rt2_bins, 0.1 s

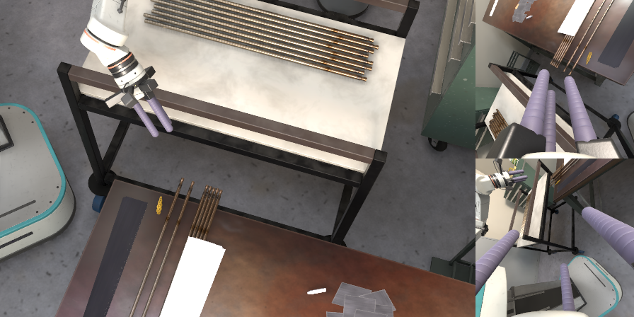R 415 -82 994, 17 89 -43, 97 -22 -8, 116. L 519 492 989, 70 20 -69, -3 -95 -31, 32. Camera 1229 244 2278, -39 25 -89, 47 88 4

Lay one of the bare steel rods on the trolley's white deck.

0 128 128 128 128 128 128 0 131 127 120 139 134 124 185
